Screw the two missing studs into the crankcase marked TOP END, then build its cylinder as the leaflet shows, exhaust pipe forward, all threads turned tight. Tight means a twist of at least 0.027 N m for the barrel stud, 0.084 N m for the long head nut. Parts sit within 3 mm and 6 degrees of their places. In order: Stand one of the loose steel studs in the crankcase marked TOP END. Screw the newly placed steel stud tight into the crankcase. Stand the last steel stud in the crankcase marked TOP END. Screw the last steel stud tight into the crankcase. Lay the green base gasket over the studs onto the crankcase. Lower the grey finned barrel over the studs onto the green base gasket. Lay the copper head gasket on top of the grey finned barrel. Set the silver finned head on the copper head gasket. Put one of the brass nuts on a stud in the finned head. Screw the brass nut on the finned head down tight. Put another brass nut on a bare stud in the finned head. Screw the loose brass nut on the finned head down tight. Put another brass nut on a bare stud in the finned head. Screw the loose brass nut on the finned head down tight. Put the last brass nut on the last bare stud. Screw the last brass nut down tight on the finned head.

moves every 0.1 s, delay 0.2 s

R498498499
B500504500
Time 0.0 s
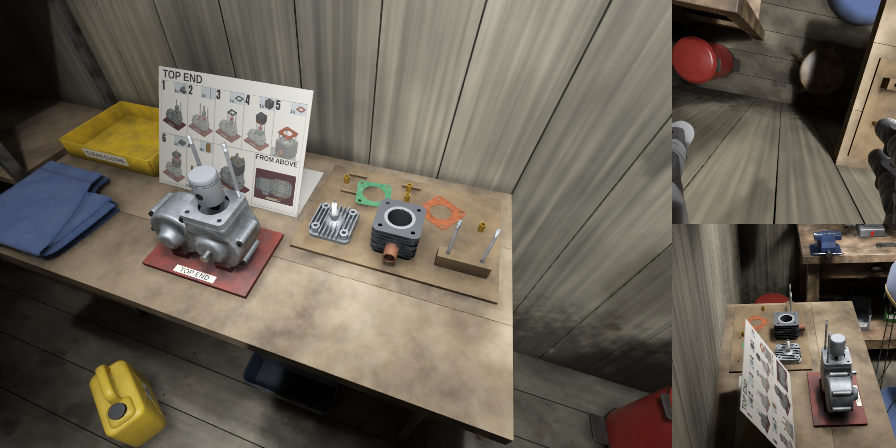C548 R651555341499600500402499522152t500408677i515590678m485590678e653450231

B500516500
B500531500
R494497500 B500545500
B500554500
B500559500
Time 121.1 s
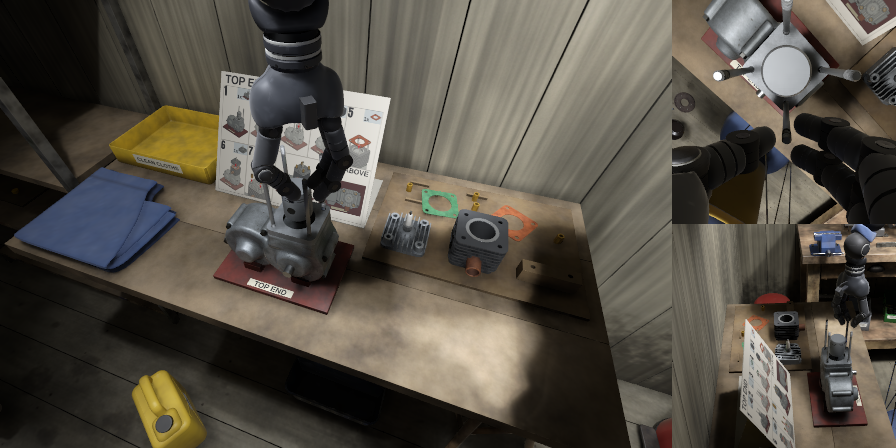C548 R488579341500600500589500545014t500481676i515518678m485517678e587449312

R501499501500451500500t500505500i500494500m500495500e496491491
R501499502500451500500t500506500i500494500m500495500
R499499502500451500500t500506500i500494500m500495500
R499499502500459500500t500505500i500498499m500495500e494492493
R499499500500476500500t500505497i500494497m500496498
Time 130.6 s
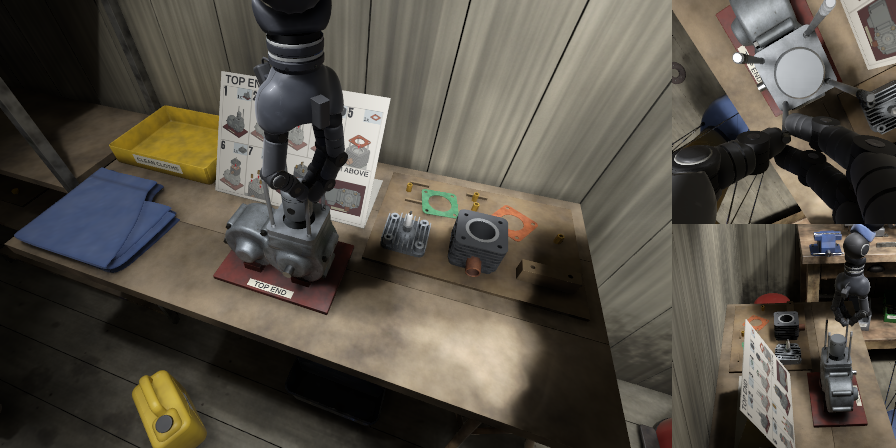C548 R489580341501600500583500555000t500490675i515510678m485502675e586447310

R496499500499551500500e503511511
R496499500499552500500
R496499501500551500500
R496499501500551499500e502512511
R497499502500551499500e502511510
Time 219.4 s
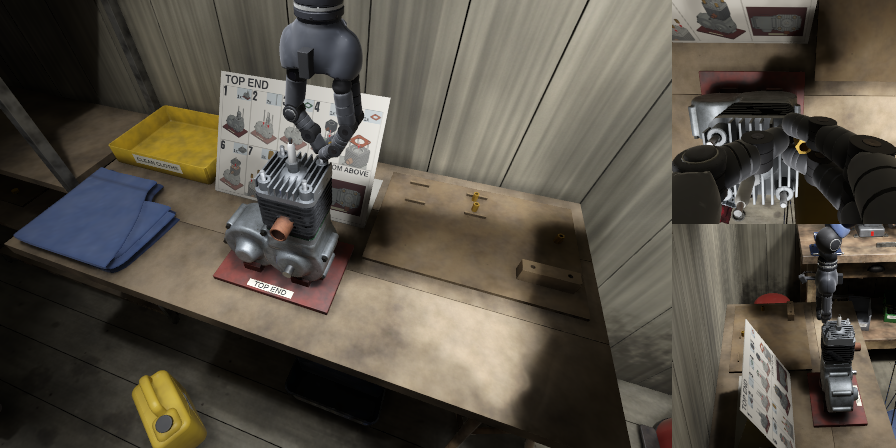C548 R494574361500600500589500454000t500494676i515507677m485509678e589450313

R500499496500551500500t500504499i500498500m500497499
R500500497500551500500t500505498i500496499m500495498e508513510
R500500497499550500500t500507497i500495498m500494498
R499499496499550500500m500493497
R499500497500545500500t500506497i500496498m500494498e504511508
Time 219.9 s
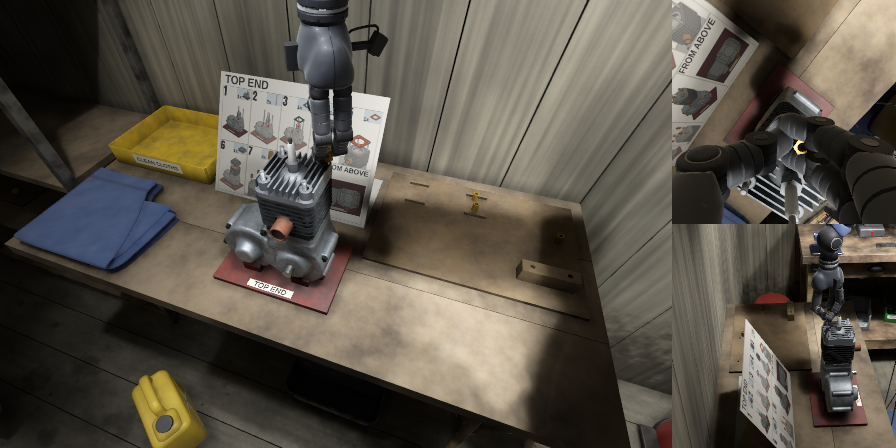C548 R495574359500600501517501402000t500497675i515505677m485508677e594457317

R498500498500533499500t500497499i500502499m500501499
R499499498500520499500t500486501i500511501m500508500
R499499499500509500500t500482502i500514501m500511500
R499499499m500512501
Ri500510501m500509501
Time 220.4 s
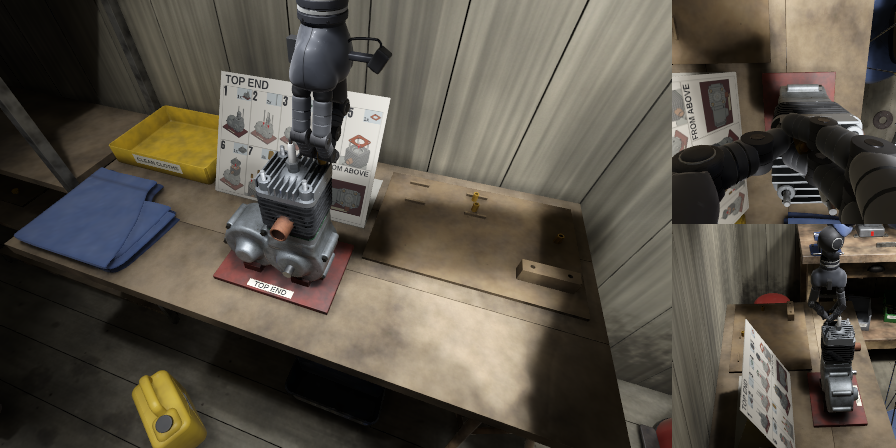C548 R495574358501600500458501409000t500490675i515510677m485511677e596461321

Ri500507501m500506500
Rm500503500
R498499499
Rm500499500
R499499499500499500500m500498500
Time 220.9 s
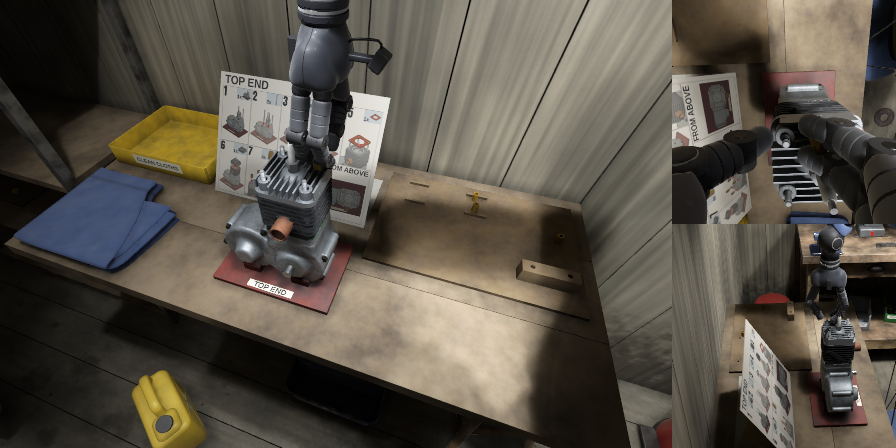C548 R495574358500600500458500409021t500479677i515522678m485524678e597461321

R499499500500487499500i500500501m500497500
R499499501500471499500i500499501m500496500
R498499502500458500500e495491494
R498499502500452500500i500499500m500496499
R498499502500450500500
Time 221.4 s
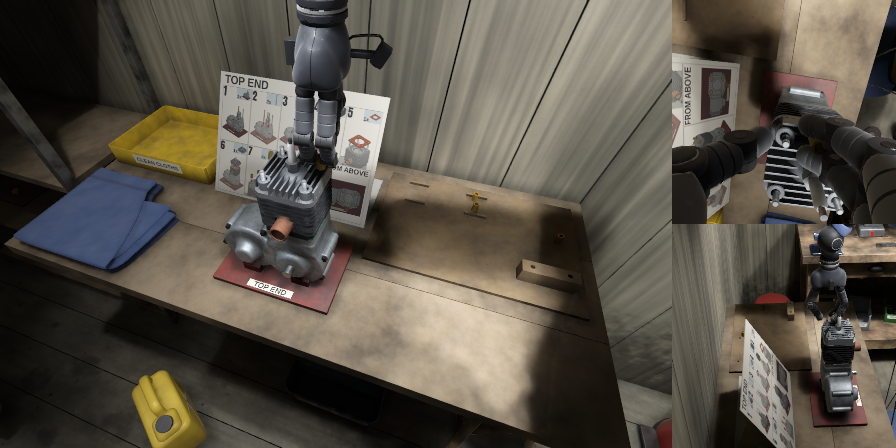C548 R495574359501600500484500401020t500479677i515521679m485522679e595460320

R498499502501450500500i500500499m500497499e493489491
R497499502501450500500t500504500i500495500m500494500
R496498501500450500500t500505500i500494500m500495500
R495498500500449500500t500505500m500495500e491489492
R496499500500449500500t500505500i500494500m500494500e490488490
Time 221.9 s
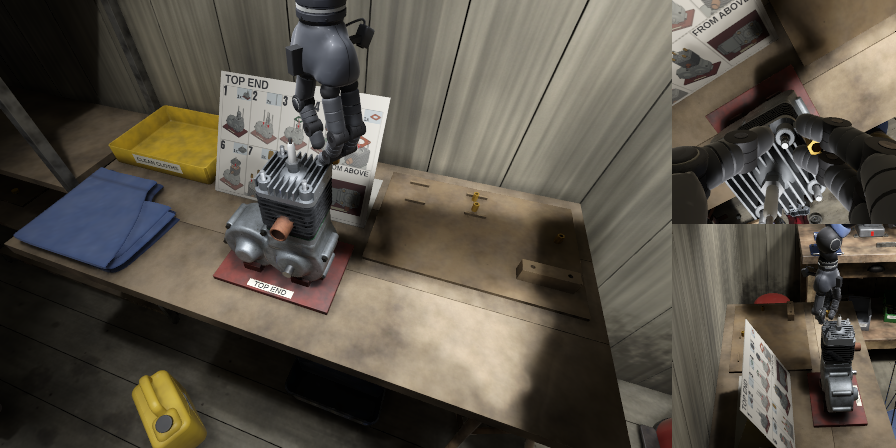C548 R495574360501600500567500426015t500480677i515518678m485518678e592454315

R496499500501448500500t500505500i500494500m500495500e490487490
R496499499501456500500t500505500m500495500e492490492
R497498499500469500500t500505500i500495500m500494500e494493495
R498499499500493500500t500501500i500499500m500499500
R500499500500519500500t500504498i500496498m500496498
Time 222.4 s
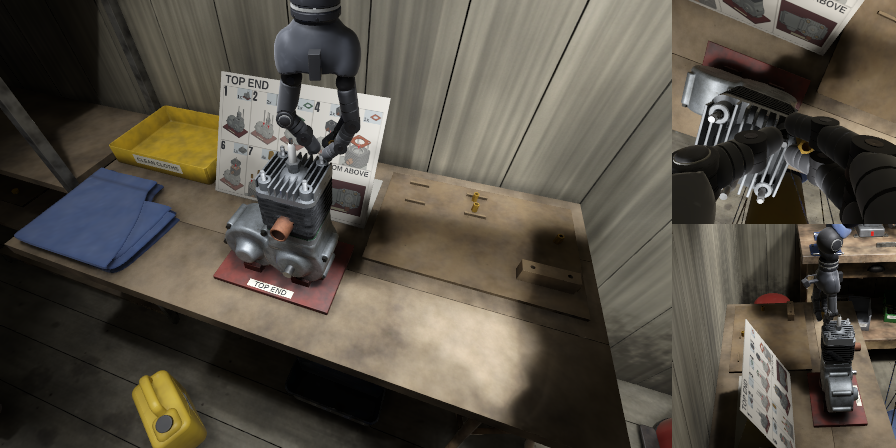C548 R493574361501600500600499502000t500488677i515509678m485511678e586447310

R501500499500539500500t500510496i500492497m500492497
R502500499500548500500t500515493i500488495m500488495e512514511
R502499498500552500500
R501499497500552500500t500509495i500491496m500491496e511513510
R500500497500551500500t500509496i500491496m500490496
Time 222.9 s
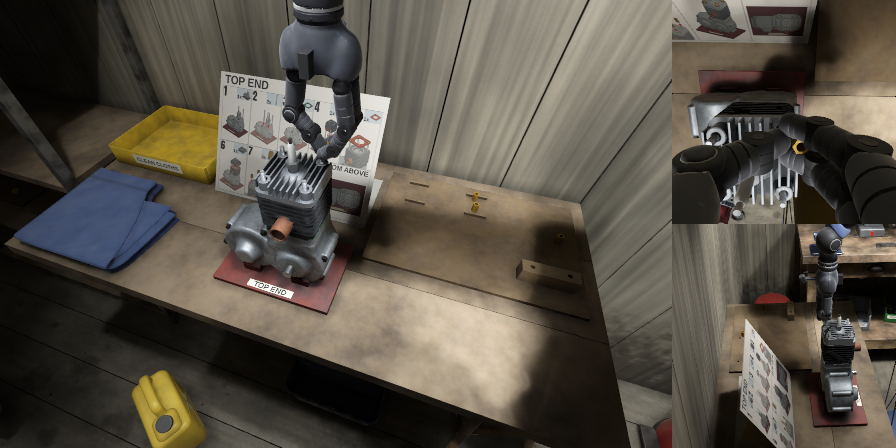C548 R494574361501600500589500454000t500496674i515504677m485507677e589450313

R500500497500551500500
R500500497500551500500e509514510
R499499498500550500500t500509495
R498500497500550500500e506512509
R499500498500545500500t500507496i500492496m500491496
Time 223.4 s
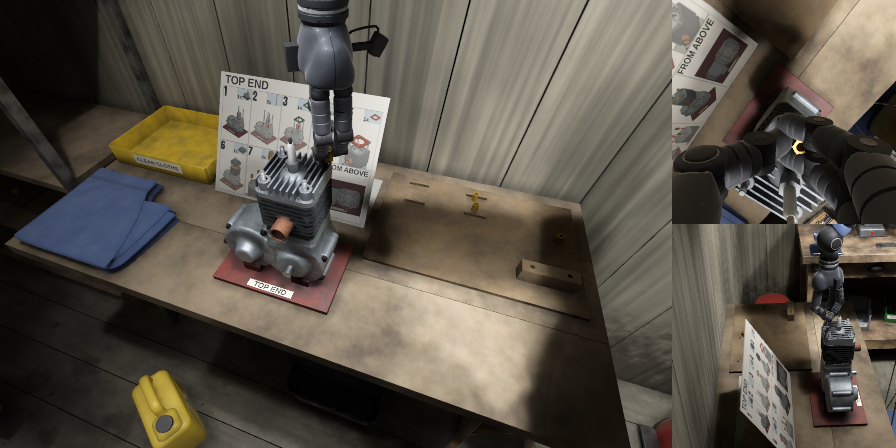C548 R495574359500600500518500402000t500496674i515504677m485507677e594457318

R499500498500534500500t500499499i500500499m500499498
R499500499500513500500t500488502i500511501m500509500
R499499501500486499500t500483503i500515502m500512501
R499499502500465499500i500514502m500513502e494491494
R498498502500454500500i500511501m500510501
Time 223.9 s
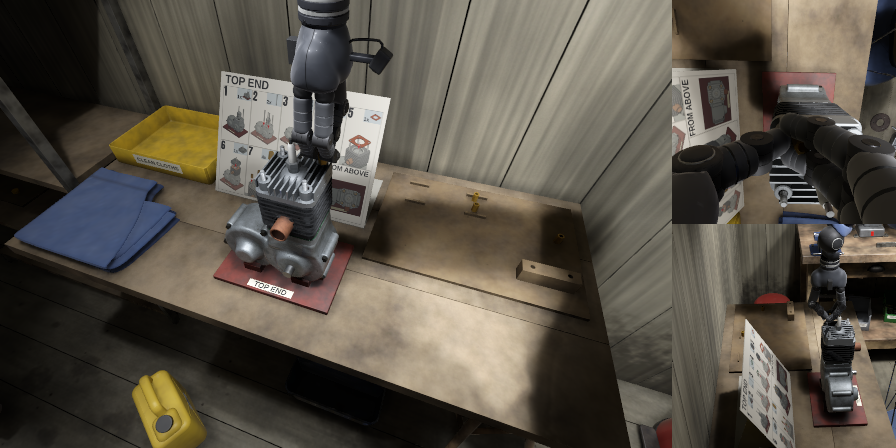C548 R495574359500600500466500406000t500491675i515508677m485510677e597462321

R498498502500450500500i500507500m500507500
R498499502501449500500t500499500i500505500e493488491
R497499502501450500500t500501500
R496499501501451500500t500506500i500496500m500495500
R496498501500450500500e491489492
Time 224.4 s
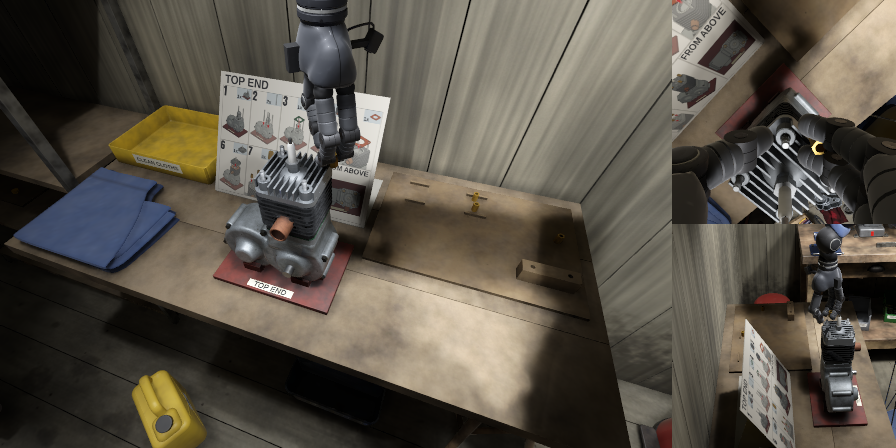C548 R495574360501600500547500412021t500479677i515522678m485524678e593456317

R496499500500449500500t500506500i500495500m500494500e489487491
R495499500501448500500t500506500i500495500m500494500e489487490
R496499499501452500500t500506500i500495500m500494500
R497498499500463500500t500506500i500495500m500493499
R498499499500482500500i500495500m500493499
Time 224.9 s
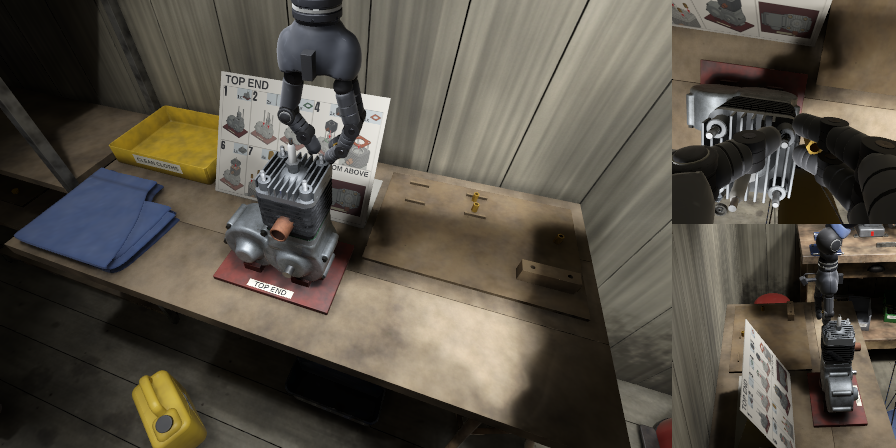C548 R493574361501600500599499483007t500487677i515516678m485518679e588449312

R499500500500509500500i500495500m500493499
R501499499500532500500i500495500
R502499499500546500500m500495500e511512510
R502499498500551500500t500504498i500499499m500498499
R501499497500552500500t500507498i500498499m500497499e510513510
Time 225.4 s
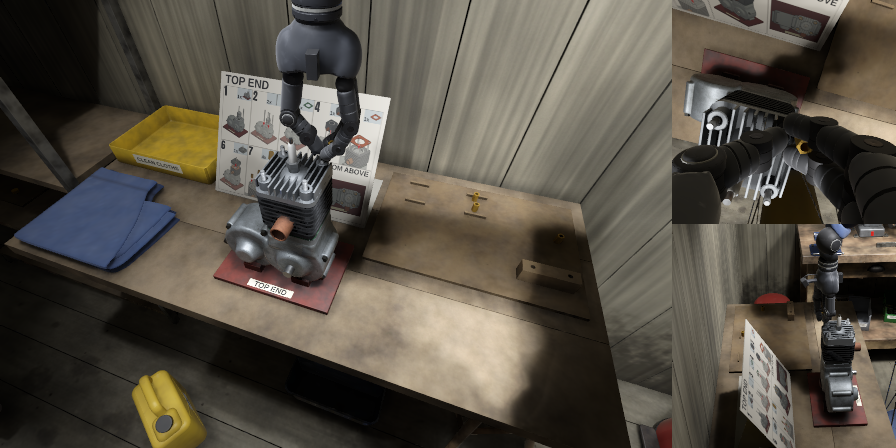C548 R494574361500600500598500478000t500492677i515508678m485510678e588449312

R501500497500551500500t500506498m500497498
R501499497500550500500t500505498
R500500497499550500500e508513510
R500500496499551500500i500497499
R499500496500551499500t500501499i500498499
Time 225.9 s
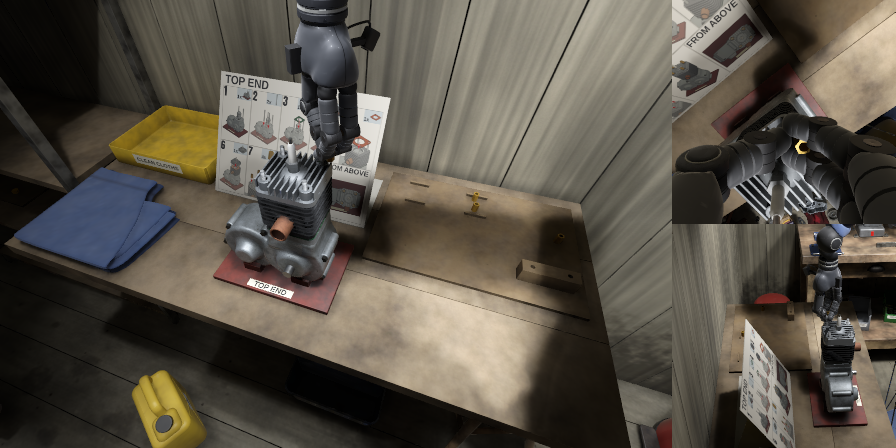C548 R495574360500600501542501409000t500495676i515508678m485509677e593456317

R499500496500548499500e505512509
R498500497500537500500t500497500i500501500m500501500e503509506
R499499498500525500500t500490500i500507500m500507500
R499499498500513500500t500486501i500512501m500510501
Rt500487501i500512501m500510501
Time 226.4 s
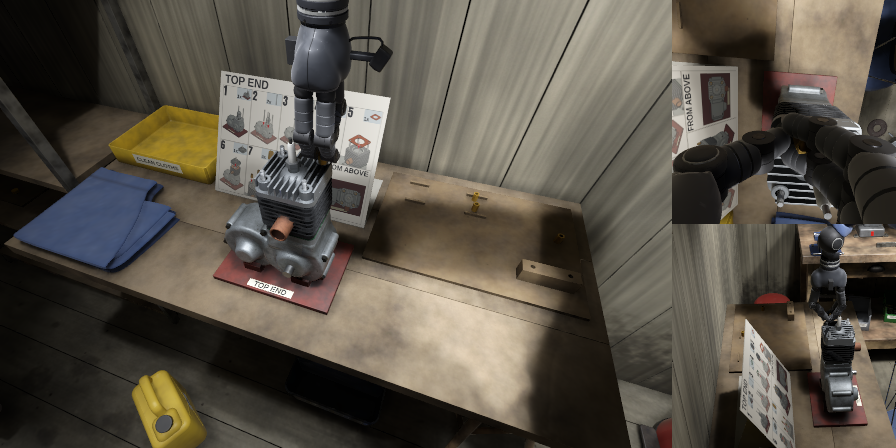C548 R495574359500600501465501406000t500493676i515508677m485509677e596461320

Ri500510501m500508501
Ri500507500m500505500
Ri500505500
R498499500500497500500
R499499501500484500500
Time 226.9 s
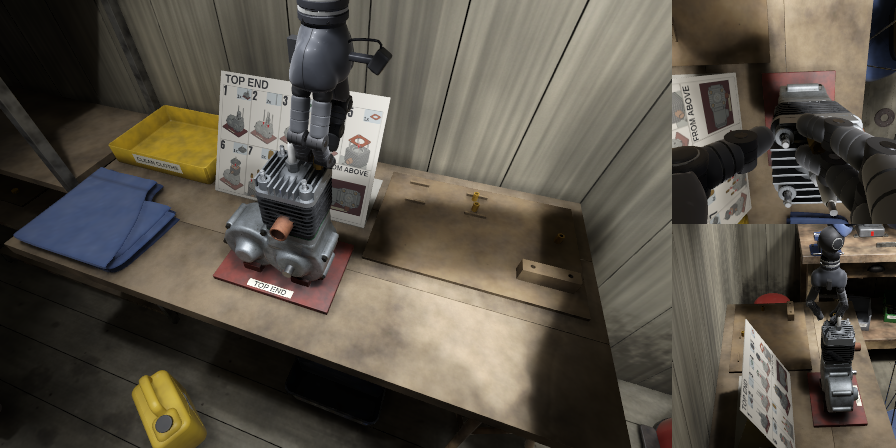C548 R495574358500600501458501409019t500479677i515521678m485522679e597462321

R499499501500468499500m500498500
R499499501500457499500i500501501e494490494
R498499502500452500500i500500501m500497499
R497499502500450500500m500496499e494489492
R498499502500450500500i500499500m500496499
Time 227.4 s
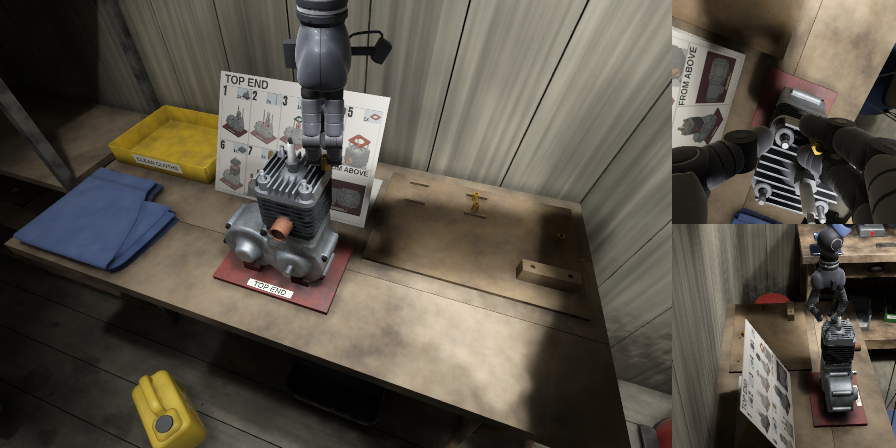C548 R495574359501600500505500400021t500479677i515522678m485523679e595459319

R497498502501450500500t500505500i500495500m500494500e492488491
R496499501501450500500i500494500
R495498501501449500500t500505500i500495500m500495500
R495499500500449500500t500505500i500494500m500494500e490488491
R496499500500449500500t500505500i500494500m500494500e489487489
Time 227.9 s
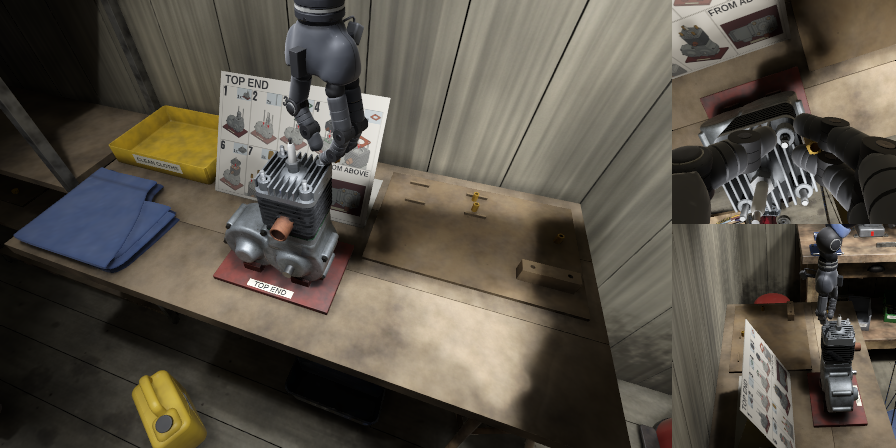C548 R494574360501600500582500443011t500483677i515517678m485518678e591453315

R497499499500458500500t500505500i500495500m500494500
R497498499500473500500t500505500i500494500m500494500
R499499499500498500500t500502500i500499500m500497500
R500500499500524500500t500504498i500496498m500496498
R502500499500542500500t500509496i500493497m500492497e511512510
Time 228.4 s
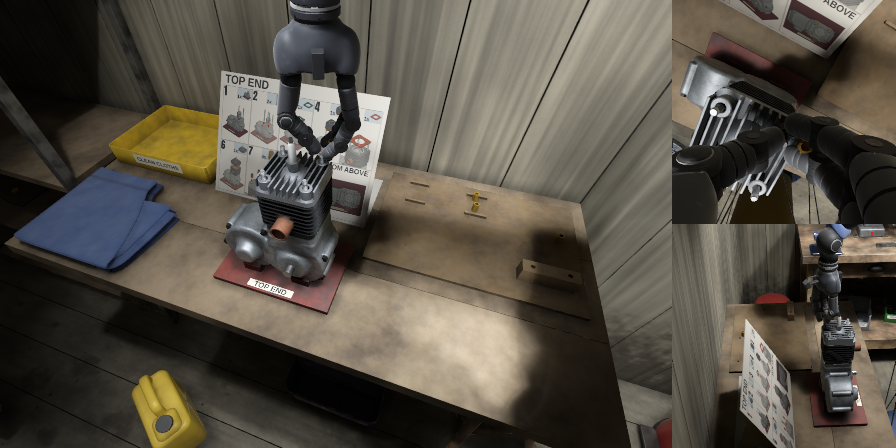C548 R493574361501600500600499508000t500490677i515509678m485510679e586447310

R502499499500549500500t500513494i500489496m500489495
R501498498500551500500t500508497i500494498m500493497
R501500497500551500500t500503499i500497499m500497499e510513511
R500500497500551500500t500502499m500497499
R500500497500551500500t500503499i500497499m500496499
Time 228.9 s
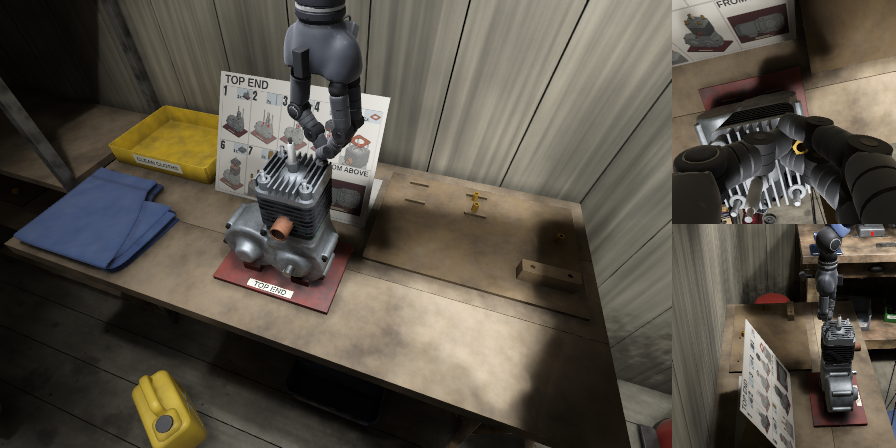C548 R495574360500600500577500436000t500496674i515504677m485507677e591453315

R500500497500551500500t500504498i500496499m500495498e508514510
R500500497499551499500t500505498m500494498
R499500496499551499500i500495498m500493497e505512509
R499500497500543500500t500503498i500497498m500496498e505511507
R499500498500530500500t500494500i500505499m500503499
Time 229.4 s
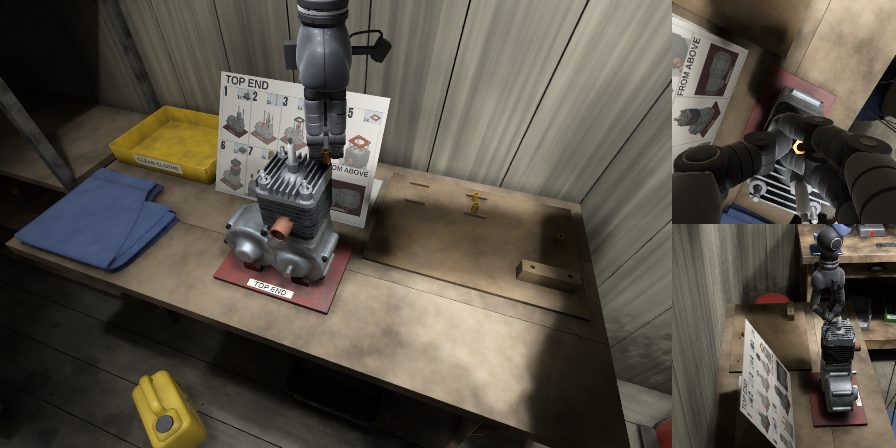C548 R495574359500600500495500400000t500496675i515505677m485507678e595459319

R499500499500507499500t500486502i500513501m500510501
R499500501500480499500t500484502i500515501m500512500
R498499502501461500500i500513502m500512501e496491494
R498498502501453500500i500509501m500508500
R498498501500451500500i500506501m500505500
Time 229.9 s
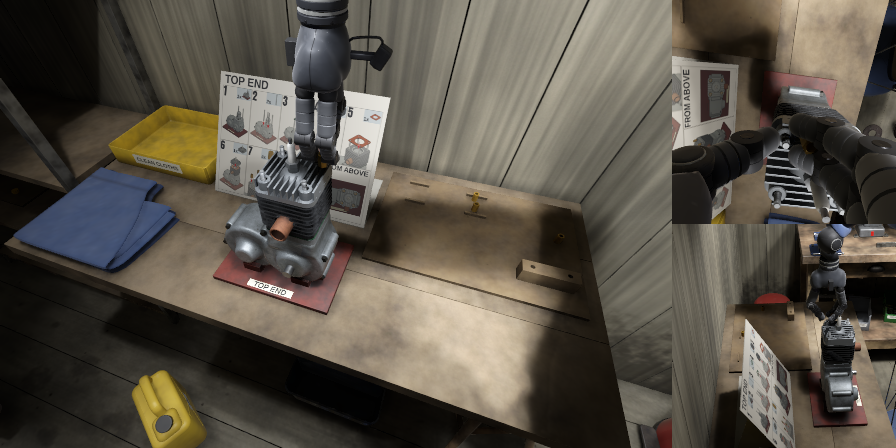C548 R495574359501600500481500402011t500483676i515515677m485517678e596461321

R497499502500450500500e493490492
R497499502500450500500t500502500i500500501m500499500
R497499501501449500500t500504500i500495500m500496500
R496498501501449500500m500495500e491488492
R496499501501449500500t500504500i500493499m500495500e489487491
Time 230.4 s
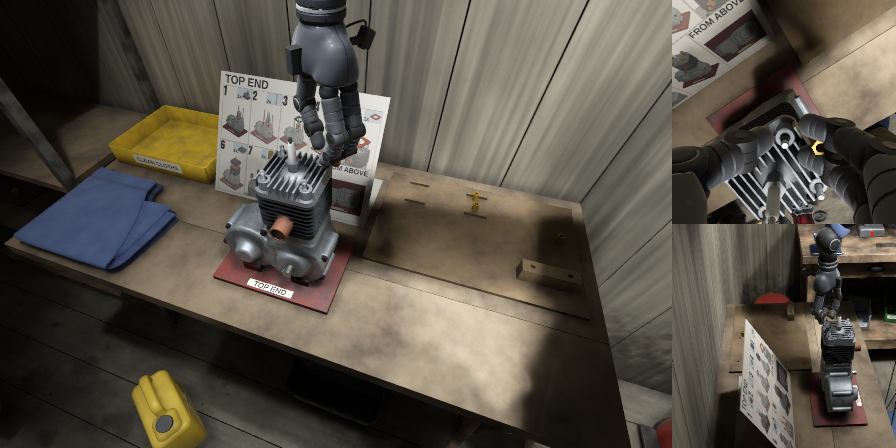C548 R495574360501600500564499423020t500480676i515522679m485523678e592455316

R495499500500450500500t500504501i500494500m500495500e489488491
R496499499500455500500t500504500i500495500m500495500
R496498499500466500500t500505500i500495500m500495500
R498499499500485500500t500505500i500494500m500495500
R500500499500512500500t500505500i500494500m500494500
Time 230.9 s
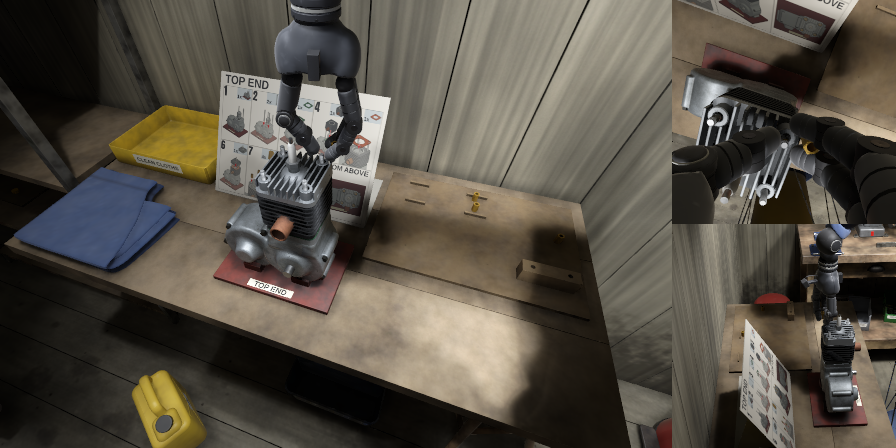C548 R493574361501600500600499499005t500486677i515513678m485516678e587448311

R501499499500534500500m500494500
R502499499500547500500m500494500e511512510
R502499499500551500500t500504498i500496498m500497498
R501500497500551500500t500505498m500497498
R501500497500551500500t500505498i500496498m500496498e509514510
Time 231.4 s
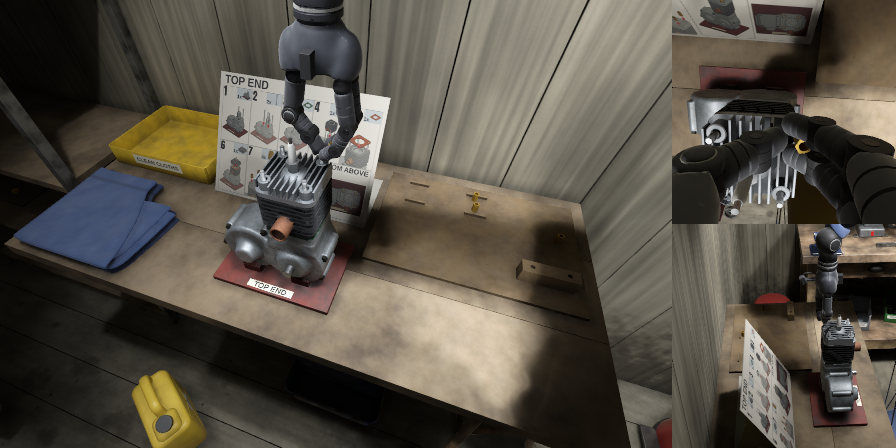C548 R494574361500600500591500459000t500492677i515507678m485509679e589451313

R501500497500551499500
R500499496500550499500
R500500496500550500500e508513510
R500500497500550500500e508512509
R499500497500548500500i500497499m500498499
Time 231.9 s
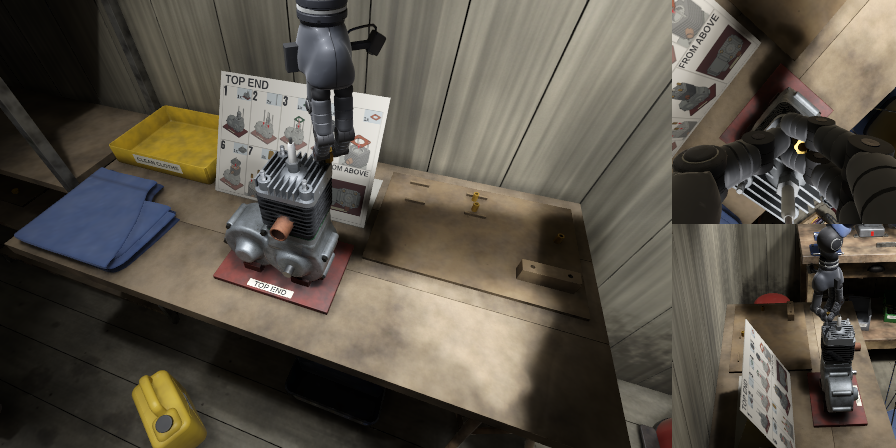C548 R495574359501600500523500403000t500494676i515506677m485508678e594457318

R498500497500537500500t500498500i500501500m500501500
R499500498499525500500t500490501i500508501m500507500
R499500499499512500500t500486501i500513500m500511500e500502501
R498500499i500513500m500511500
Rt500493500i500511500m500509500
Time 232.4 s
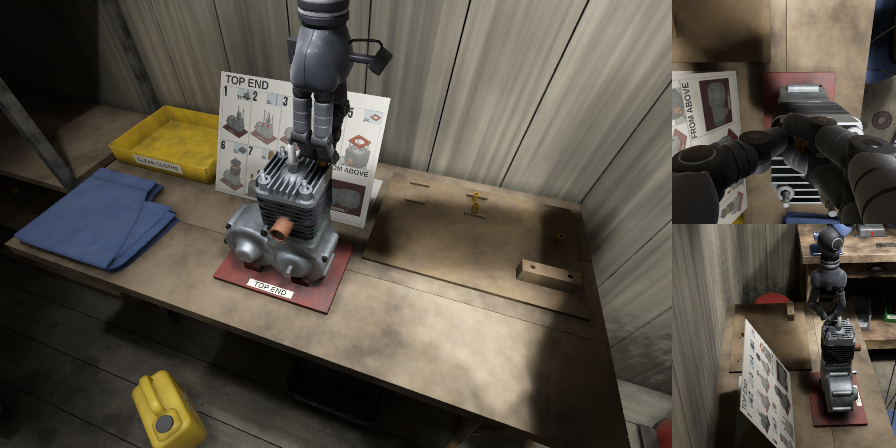C548 R495574358500600500458500409000t500489676i515510678m485512678e597463322

R498498498t500497500i500508500
Ri500506501
hold
Ri500502501m500499500
R499499500501489500500i500500501m500498500
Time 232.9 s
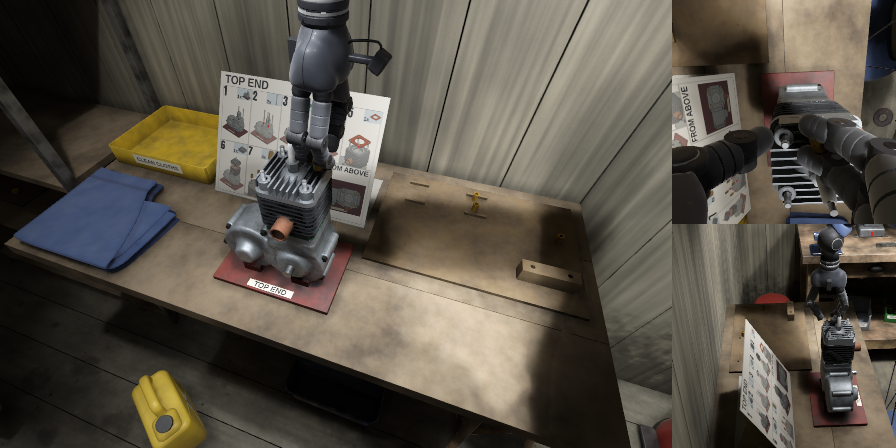C548 R495574358500600500458500409021t500479677i515522678m485523678e597462321

R499499501501473499500m500497500
R498499502500461499500i500499500m500496500
R498499502500454500500i500499500m500496500e494491494
R498499502500451500500i500499500
R498498502501449500500i500499500m500496499
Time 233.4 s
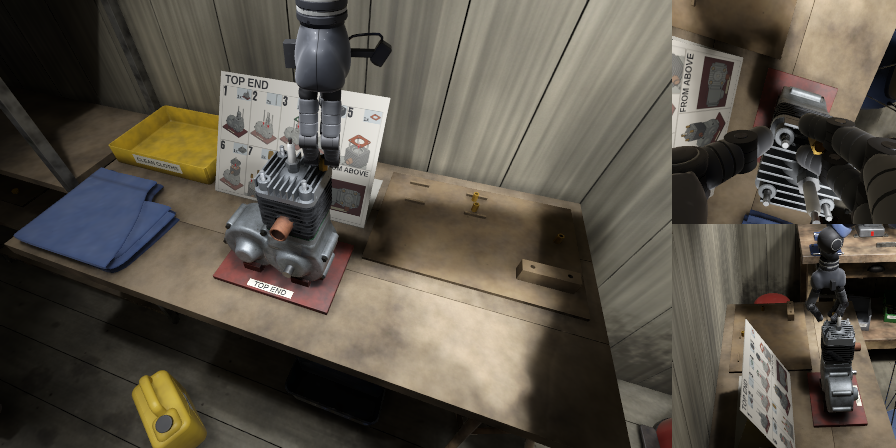C548 R495574359501600500497500400020t500479677i515522678m485522678e595460320

R497498502501449500500t500503500i500498500m500495499e493489492
R497499501500450500500t500505500i500495500m500493499
R496499501500450500500t500505500i500495500e491489491
R495499501500450500500t500505500i500495500m500495500e490488491
R495499500501450500500t500505500i500495500m500495500e490488491
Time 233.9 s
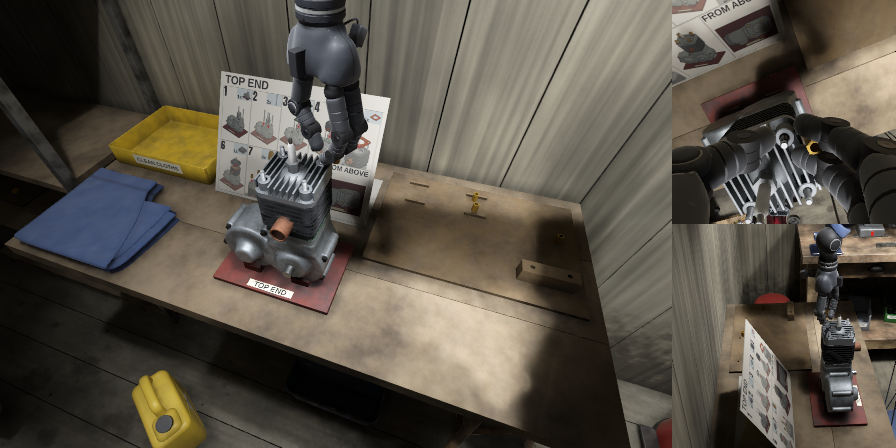C548 R495574360501600500577499437012t500482677i515517678m485517678e591454316

R496498499501455500500t500505500i500496500m500495500e492490492
R497499498500466500500t500505500i500496500m500495500e494493494
Rt500505500i500496500m500495500
R499500500500511500500t500502499i500499500m500498499
R501499500500534500500t500506498i500496499m500495498
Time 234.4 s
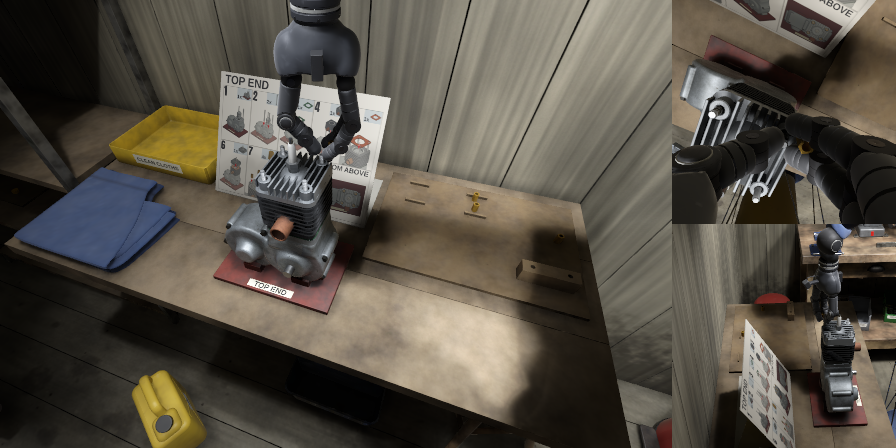C548 R493574361501600500600499507000t500489677i515510678m485511678e586448311

R502499499500547500500t500504498
R502499498500551500500e512514510
R501500497500552500500t500502499
R501500497500551500500e509513510
R501500497500551500500
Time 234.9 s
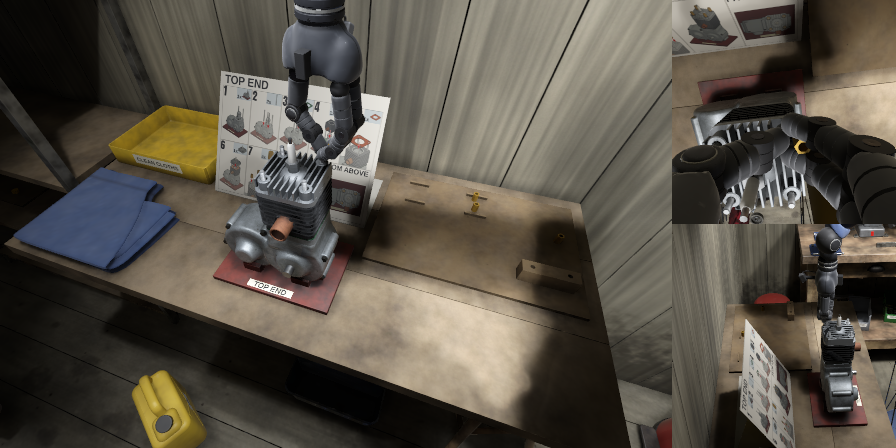C548 R494574361500600500582500443000t500493675i515507677m485508677e590452314

R500500497500550500500
R500500497499550500500e507513509
R499500497499551500500
R499500496500548499500m500498499
R499500497500537499500t500501500i500499500m500499500
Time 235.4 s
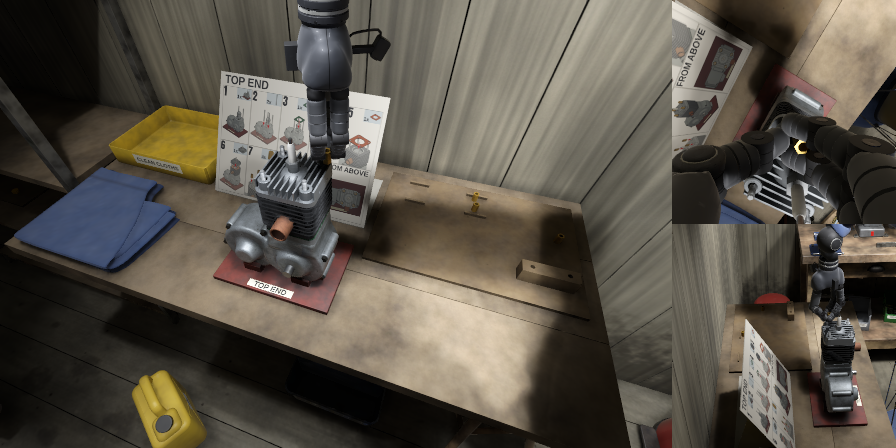C548 R495574359500600500505500400000t500493675i515507677m485508677e595459319

R499500498500520499500t500499500i500501500m500501500
R499500500500493500500t500497500i500503500m500502500e499498498
R499500501500470500500t500496500i500504500m500503500
R498499502500456500500t500494500i500505500m500505500
R498499502500451499500t500489500i500512500m500512500e493489493
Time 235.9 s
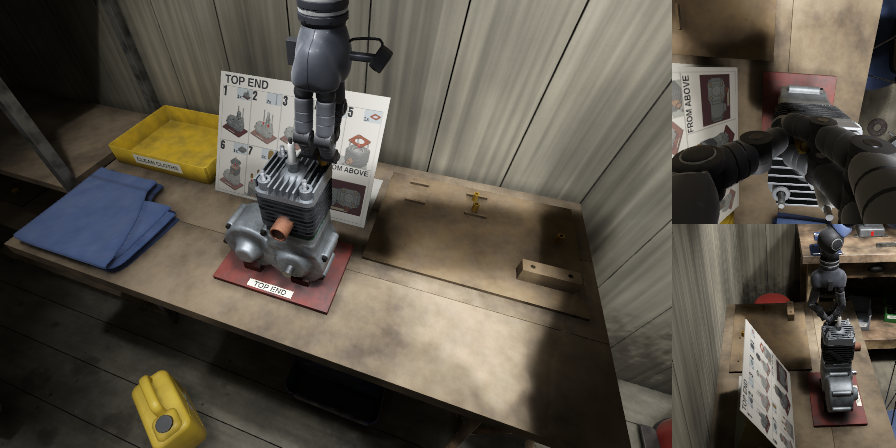C548 R495574359500600500474500404000t500492675i515508677m485510677e596462321

R497499502501450500500t500490501i500513500m500512500
R497498502501450500500i500512500m500511500e493487491
R497498501500450500500t500503501i500499501m500498501
R497499501500450500500t500504501i500497501m500497501
R496499501501450500500t500505500m500496500e491489492
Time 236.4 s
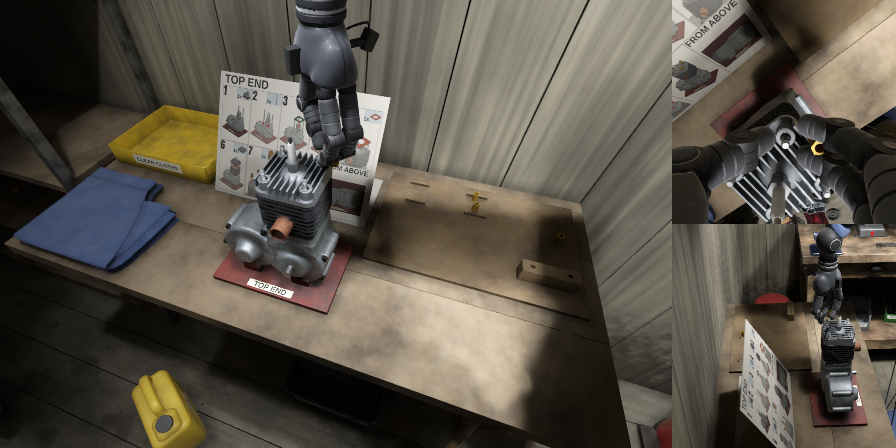C548 R495574360501600500557500418020t500480676i515522677m485523678e593456317

R495499501501450500500t500505500i500495500m500494500e489487490
R495498499500450500500t500506500i500495500m500494500e489487490
R496499499500460500500i500495500
R497499499500473500500t500505500i500495500m500494500
R499499499500498500500t500503500i500495500m500494500
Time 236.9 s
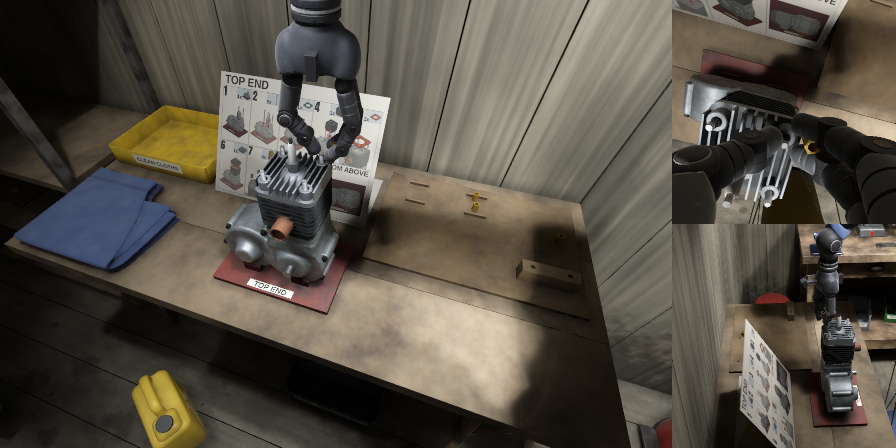C548 R493574361501600500600499493004t500488677i515515678m485516679e587449312

R501499499500524500500i500495500m500494500
R502500499500542500500i500499500m500498499e511512509
R502500499500549500500t500505498i500498499m500496498
R501499498500551500500m500497498
R502500497500552500500t500506497i500497498m500496498e510514511
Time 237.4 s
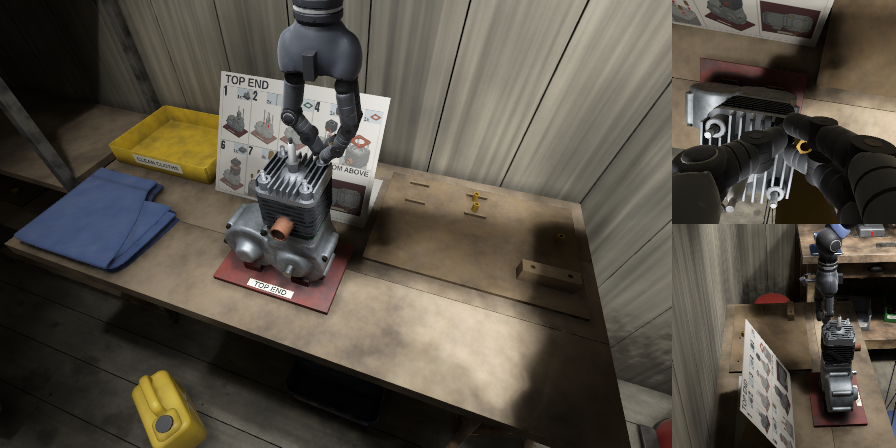C548 R494574361500600500595500468000t500492677i515509678m485511679e588450313

R501500497500551500500t500505498
R500500496500550500500i500498499
R500500496499550499500e507513510
R500500496499551499500m500497499e505512509
R499500496500550500500e505512509
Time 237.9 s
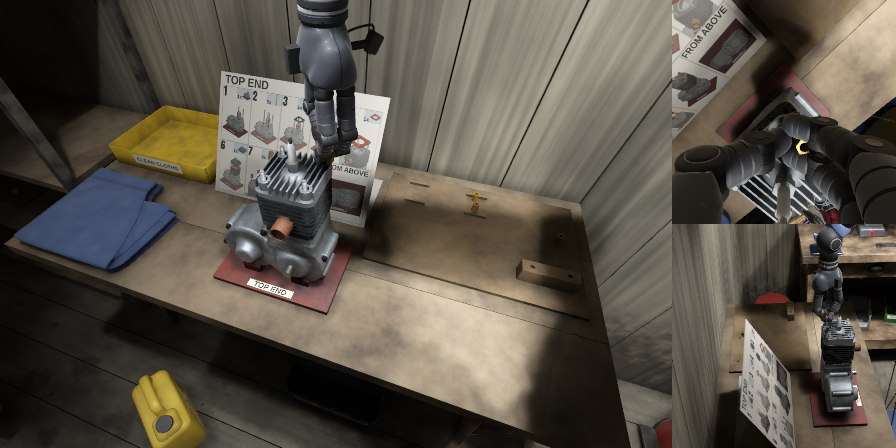C548 R495574360500600500531500405000t500495676i515508677m485509677e594457318

R499500496500543500500t500501500i500499500m500498500e505511508
R498500497500530500500t500493500i500505500m500504500
R498500498500517499500t500486501i500510501m500509501
R498500499t500485501i500511501m500510501
Rt500489501i500510501m500509501
